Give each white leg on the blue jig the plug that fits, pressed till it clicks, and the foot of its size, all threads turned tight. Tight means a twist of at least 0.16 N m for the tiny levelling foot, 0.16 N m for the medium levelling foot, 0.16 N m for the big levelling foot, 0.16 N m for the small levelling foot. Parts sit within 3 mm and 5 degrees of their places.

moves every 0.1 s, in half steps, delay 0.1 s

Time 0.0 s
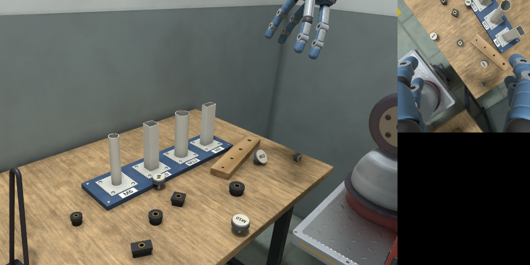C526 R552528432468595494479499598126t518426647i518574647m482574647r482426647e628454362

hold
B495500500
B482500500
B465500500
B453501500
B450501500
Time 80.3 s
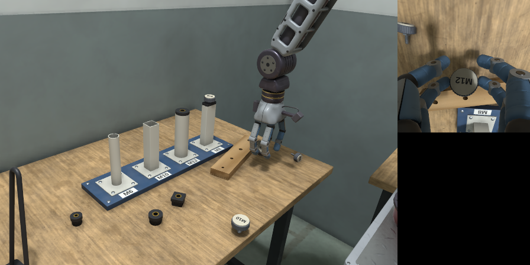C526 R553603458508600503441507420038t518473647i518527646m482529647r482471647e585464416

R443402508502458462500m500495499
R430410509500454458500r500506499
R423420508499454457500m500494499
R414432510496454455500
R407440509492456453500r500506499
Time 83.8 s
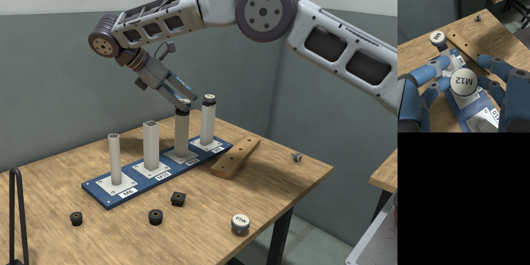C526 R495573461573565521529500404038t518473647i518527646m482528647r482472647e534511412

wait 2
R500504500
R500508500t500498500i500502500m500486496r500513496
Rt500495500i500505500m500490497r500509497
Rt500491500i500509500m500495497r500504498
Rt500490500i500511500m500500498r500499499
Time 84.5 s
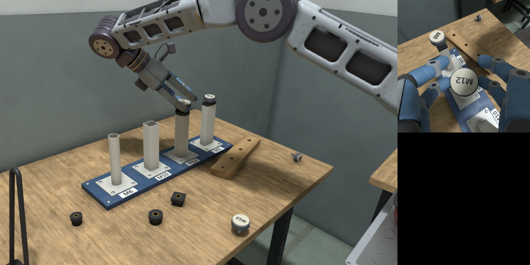C526 R495574461573565522529500404044t518470647i518530646m482529647r482472646e534511412

Rt500491500i500509500m500502498r500496499
Rt500495500m500504499r500494500
Rm500505500r500493500
Rm500507501r500492501
Rm500507502
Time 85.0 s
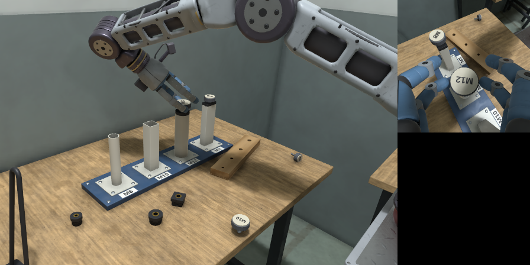C526 R495574461573565522529500404063t518460647i518539646m482533645r482467646e534511412

Rr500496501
Rm500503501
hold
Rr500499500
R500498500
R500494500
R500480500499500502500
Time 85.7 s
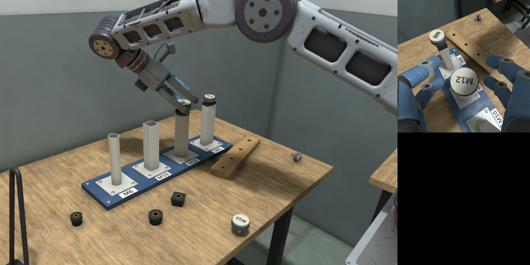C526 R495574461573565521529500404063t518460647i518540646m482539647r482460647e534511412

R500464500494498505500
R502462501483492517500
R503470502473486530500
R503472500468482541500
R501476498467480545500t500502500i500498500m500498500r500502500
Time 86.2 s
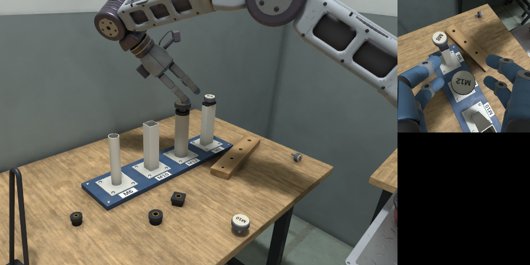C526 R495568461564575517534493406063t518460647i518540646m482539647r482460647e539502412

R498482499470482548500t500505500i500495500m500495500r500505500
R494490498475484548500
R494500495480486548500t500505500i500495500m500495500r500505500
R494508495486488544500t500505500i500495500m500495500r500505500
R495512496492492539500t500501500i500499500m500499500r500501500
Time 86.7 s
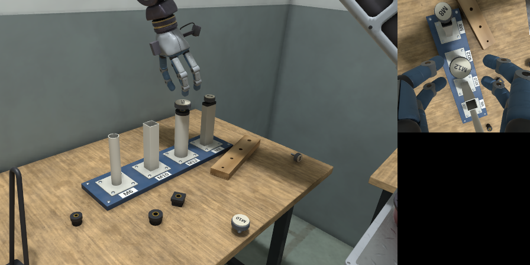C526 R493565460526596504553489416054t518465647i518535646m482535647r482464647e556481412

R497512498495494531500t500505499i500493499m500492499r500507499
R500510497498496523500t500502500i500499500m500498500r500501500
R500508500498498516500t500504499i500496499m500495499r500505499
R500504500t500499500i500500501m500501500r500500501
Rt500499500
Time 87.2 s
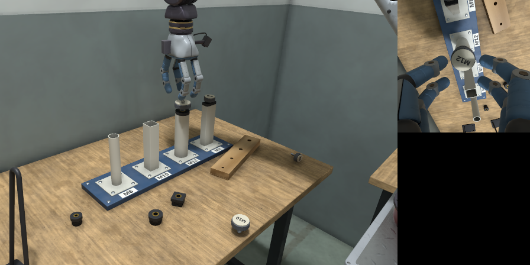C526 R491567459501600500559500419045t518470646i518530646m482530647r482469646e565473411

hold
hold
R503510502
R508520506
R510524507
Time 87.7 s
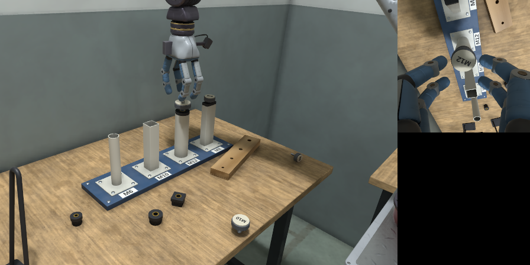C526 R492570459500600500559500419045t518469646i518530647m482530646r482469647e566473412

R506522505
R503522502
R502522501
R500516500
R500512500
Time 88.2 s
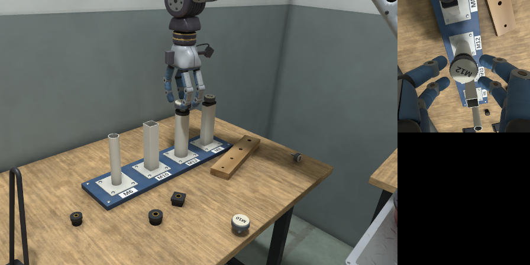C526 R493575460500600500559500419045t518469646i518530647m482530646r482469647e565474413

R500508500
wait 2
Rt500501500i500497499m500499500r500503499
Rt500505500i500494499m500495500r500506499
hold
Rt500505500i500495500r500505500
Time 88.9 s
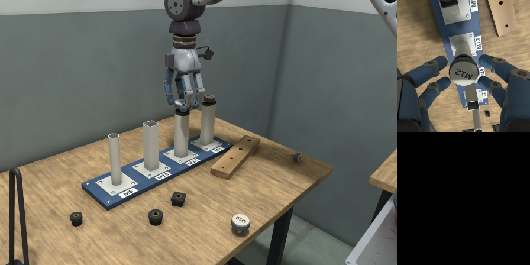C526 R493576460500600500559500419040t518472646i518527646m482528646r482473646e564475413

Rt500505500i500496500m500495500r500504500
Rt500505500i500496500r500504500
Rt500504500i500496500m500496500r500505500
Rt500501500i500499500m500499500r500501500
Rt500505499i500492498m500492498r500508498
Rt500510497i500484495m500484495r500515495
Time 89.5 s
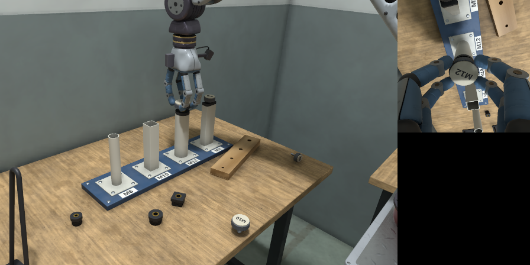C526 R493576460500600500559500419029t518478647i518522646m482523646r482477647e564474413

Rt500514495i500480493m500479493r500520493
Ri500481493m500481493r500519493
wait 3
R500500500500506500500
R500500500500546500500
R500502500500590500500
R500502500501616498500
R500500500501620498500
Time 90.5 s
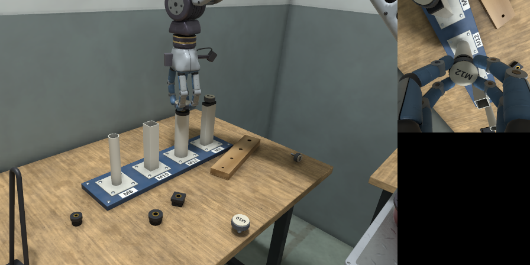C526 R493576460500600500521500402026t519479646i518521646m482521646r482479646e564475413

R500500500503620500500
R500502500503620500500
R500500500500620500500
R499500502500620500500
R499500502501620498500
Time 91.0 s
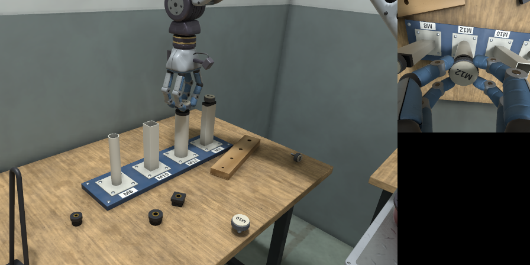C526 R493576460500600500425500434026t519479646i518521646m482521646r482479646e564475413

R500500500501620498500
R500500500503620500500
R500500500503620500500
R500500500500620500500
R500500500500620500500
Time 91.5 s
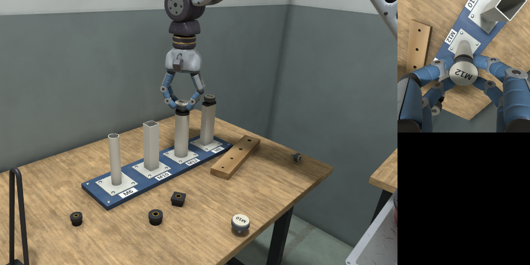C526 R493576460500600500406500534026t519479646i518521646m482521646r482478646e564474413

R502500501501620498500
R500500500501620498500
R500500500501620498500
R500500500500620500500
R500500500500620500500
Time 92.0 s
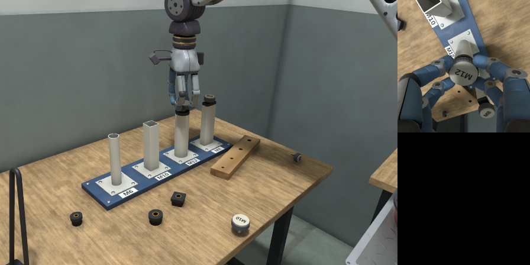C526 R493577460500600500484500599026t519479646i518521646m482521646r482478646e564475413

R500500500501620498500
R500500500501620498500
R500500500501620498500
R500500500501620498500
R500500500501620498500t500509496i500487495m500487495r500514495
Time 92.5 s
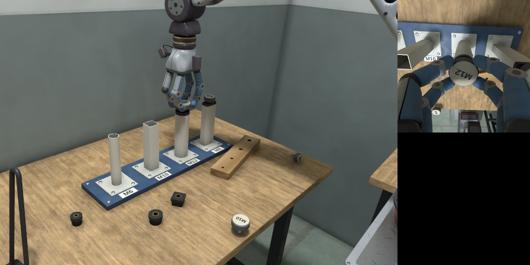C526 R493577460500600500579500562026t519479646i518521646m482521646r482478646e564475413

R500500500503620500500t500503499i500495499m500495499r500505499
R500500500502616501500t500499500i500500501m500500501r500499500
R500500500500590500500i500501500m500501500
R500502500500552500500t500499500r500499500
R500502500500482500500t500499500i500501499m500500499r500499500
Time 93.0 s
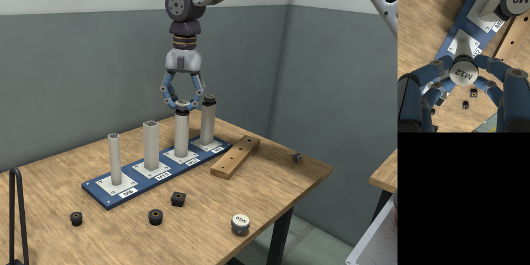C526 R493576460500600500598500479029t519477646i518522647m482523647r482477647e564474413

R500500500500416500500t500497500i500502500m500502500r500497500
R500500500498382499500i500502500
R500500500498374499500m500502500
R500502500499374502500
R500500500499374502500i500501500
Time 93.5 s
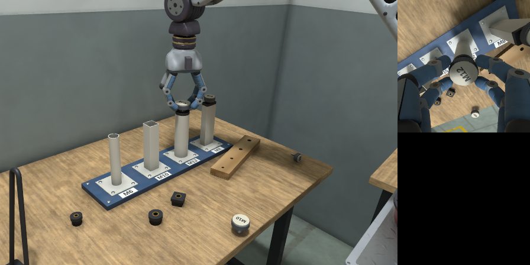C526 R493577460501600500586499551035t519474646i518525646m482525646r482474646e564475413

R500500500499374502500m500501500
R500500500497374500500
R500500500498374499500i500501500
R500500500500374500500
R500500500499374502500t500499500
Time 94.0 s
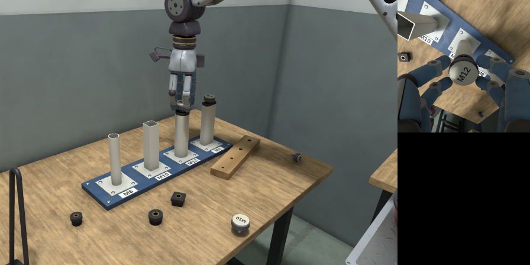C526 R493577460501600500492500600036t519474646i518526646m482526646r482474646e564475413

R500500500499376502500
R500500500497376500500
R500500500498374499500
R500500500500374500500
R500500500499374502500
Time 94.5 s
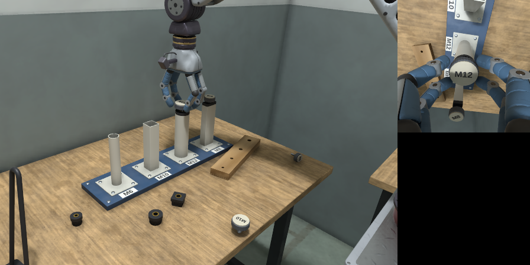C526 R493577460500600500407500536037t519473646i518526646m482526646r482474646e564475413

R500500500499374502500
R500500500498374499500
R500500500500374500500
R500500500499374502500
R500500500497376500500
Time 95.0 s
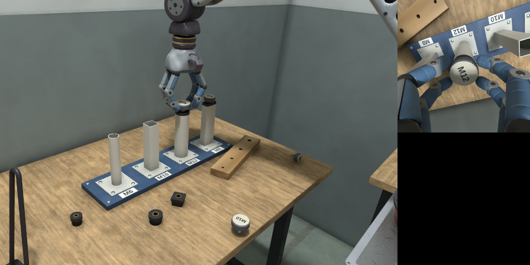C526 R493577460500600500427500432037t519473646i518526646m482526646r482474646e564475413

R500500500498376499500
R500500500500374500500
R500500500499380502500t500501500i500499500m500499500r500501500
R500500500499414502500t500505500i500496500m500496500r500505500
R500500500500452500500
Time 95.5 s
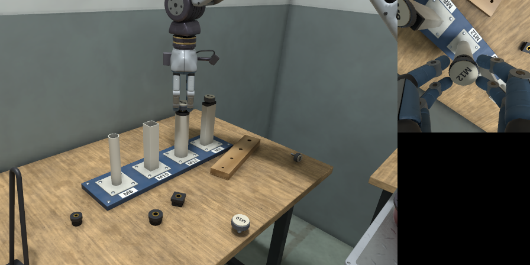C526 R493577460500600500525500403037t519474646i518526646m482526646r482474646e564475413

Rt500505500i500496500m500496500r500505500
R500500500500494500500t499500500i500496500m500501500r500501500
Rt499503499i500496499m500496499r500505499
Rt500508497i500488496m500488496r500512496
R500500500500510500500t500514495i500482493m500480493r500520493
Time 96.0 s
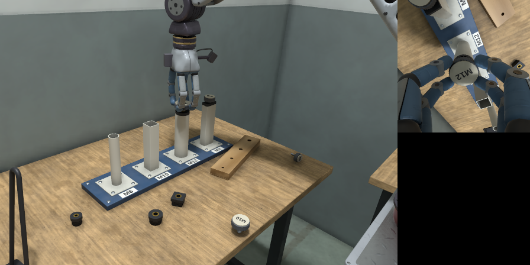C526 R493577460500600500538500407030t518477647i518523647m482524646r482477647e564475413

R500500500500550500500t500514495i500481493m500480493r500520492
R500500500501594498500r500519493
R500500500501618498500
R500500500501624498500
R500500500502624501500
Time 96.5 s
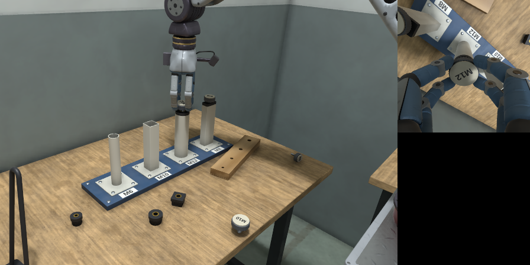C526 R493577460500600500484500401026t519479646i518521646m482522646r482479646e564475413

R500500500502624501500
R500500500501624498500
R500500500501624498500
R500500500501624498500
R500500500500626500500
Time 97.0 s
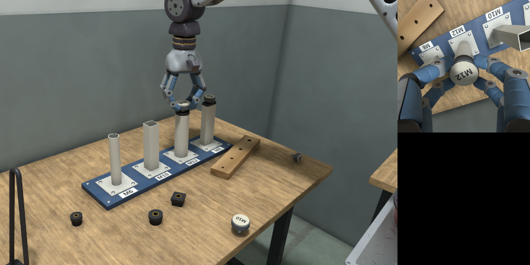C526 R493577460500600500405500470026t519479646i518521646m482521646r482479646e564475413

R500500500500626500500
R500500500501624498500
R500500500501624498500
R500500500501624498500
R500500500503624500500
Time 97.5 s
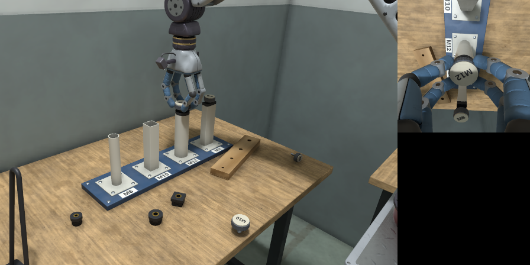C526 R493577460500600500439500579026t519479646i518521646m482521646r482479646e564475413

R500500500503624500500
R500500500500624500500
R500500500500624500500
R500500500501626498500
R500500500501626498500
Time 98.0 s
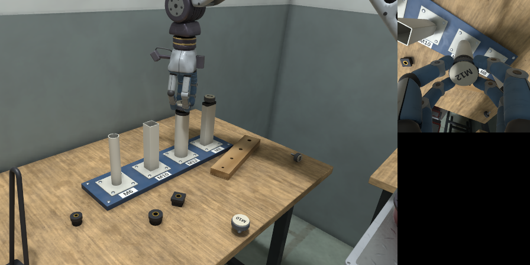C526 R493577460500600500533500595026t519479646i518521646m482521646r482479646e564475413

R500500500501624498500
R500500500500624500500t500509497i500487496m500486495r500514495
R500500500501624498500t500503499i500495499m500495499r500505499
R500500500501620498500t500499500i500501500m500501500r500499500
R500500500501592498500
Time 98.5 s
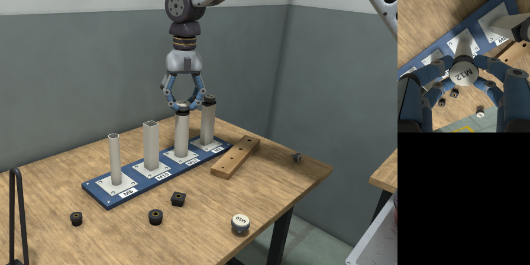C526 R493577460500600500600500502028t519478646i518522646m482522646r482478646e564475413

R500500500500552500500t500499500r500499500
R500500500500482500500i500501500m500501500
R500500500500416500500t500498500i500502500m500502500r500498500
R500500500499382502500
R500500500499374502500
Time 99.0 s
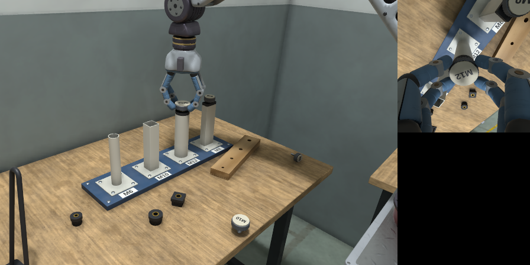C526 R493577460500600500600500497032t519477646i518524646m482524646r482476647e564475413

R500500500499374502500
R500500500500374500500r500499500
R500500500500374500500t500499500
R500500500497374500500i500501500r500499500
R500500500497374500500m500501500r500499500
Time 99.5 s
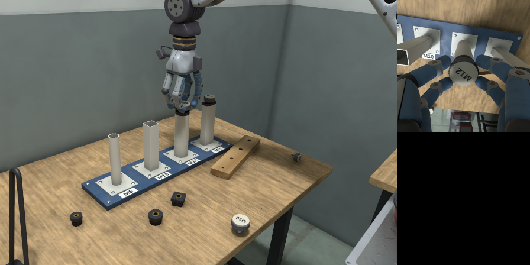C526 R493577460500600500536500593034t519475646i518525646m482525646r482475647e564475413

R502500501499376502500
R500500500499376502500
R500500500500374500500t499499500
R500500500500374500500
R500498500500374500500
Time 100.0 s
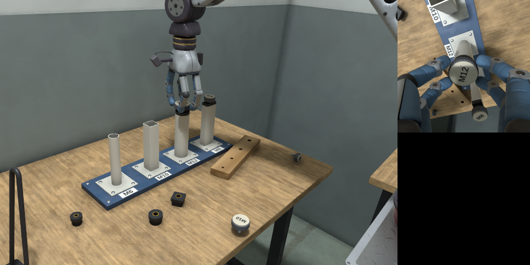C526 R493577460500600500441500581036t519474646i518526646m482526646r482474647e564475413

R500500500497374500500
R500500500497374500500
R500500500499374502500
R500500500500374500500
R500500500500374500500
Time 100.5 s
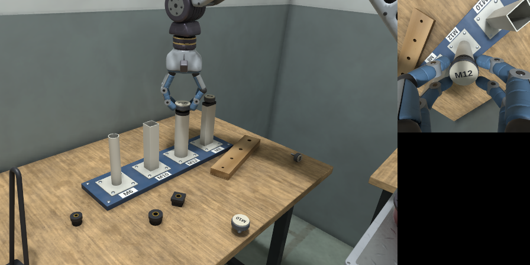C526 R493577460500600500402500482037t518473646i518526646m482526646r482474647e564475413

R500500500500376500500
R500500500499376502500
R500500500498374499500
R500500500498374499500
R500500500500380500500t500501500m500499500r500502500
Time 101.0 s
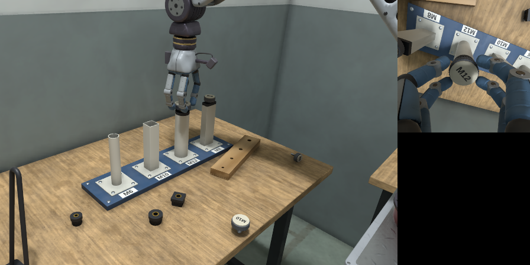C526 R493577460500600500472500404037t518473646i518526646m482526646r482474647e564475413

R500500500499414502500t500504500i500496500m500496500r500505500
R500500500500452500500
R500500500500482500500t500504500m500496500r500505500
Rt500504500i500501500m500501500r500501500
Rt500502499i500496499m500496499r500505498
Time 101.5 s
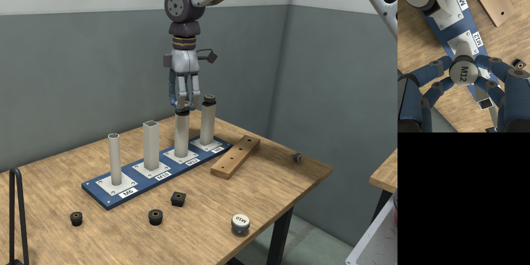C526 R493577460500600500536500407031t518477646i518524646m482524646r482477647e564475413

R500500500500500500500t500507498i500488497m500488497r500513496
R500500500500508500500t500512496i500480494m500480494r500520493
R500500500500548500500t500512496i500480493m500480493r500520493
R500500500500594500500t500512496i500482494
R500500500500618500500
R500500500501624498500
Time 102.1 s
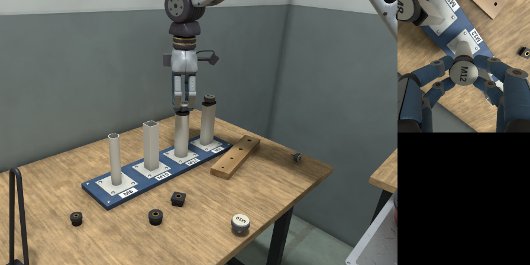C526 R493577460500600500504500400027t518479646i518521646m482521646r482479646e564475413

R500500500501624498500
R500500500501624498500
R500500500502624501500
R500500500503624500500
R500500500501624498500
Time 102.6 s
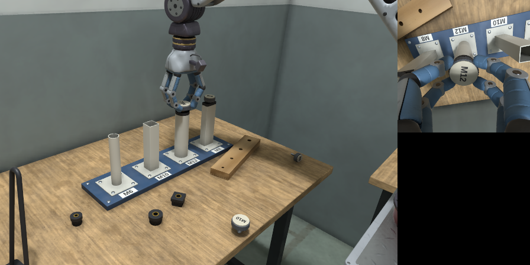C526 R493577460500600500408500461027t519479646i518521646m482521646r482479646e564475413

R500500500500624500500
R500500500500624500500
R500500500501624498500
R500500500501624498500
R500500500503624500500
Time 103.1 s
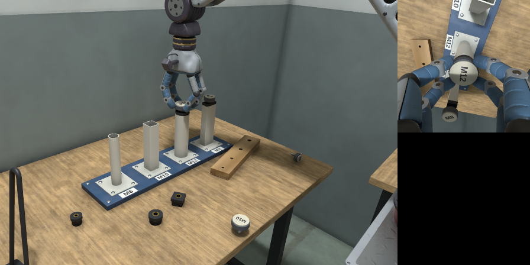C526 R493577460500600500423500564027t519479646i518521646m482521646r482479646e564475413

R500500500503624500500
R500500500501624498500
R500500500500624500500
R500500500500624500500
R500500500501624498500
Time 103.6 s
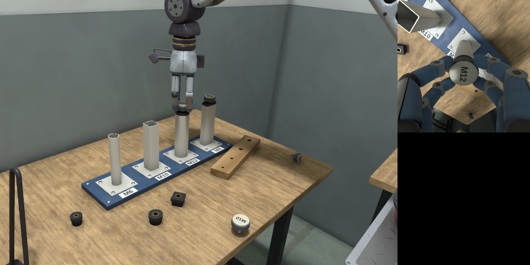C526 R493577460500600500522500598027t519479646i518521646m482521646r482479646e564475413

R500500500501624498500
R500500500501624498500
R500500500501624498500t500509497i500487496m500487496r500515495
R500500500501624498500t500503499i500495499m500495499r500505499
R500500500501618498500t500499500i500501500m500501500r500499500
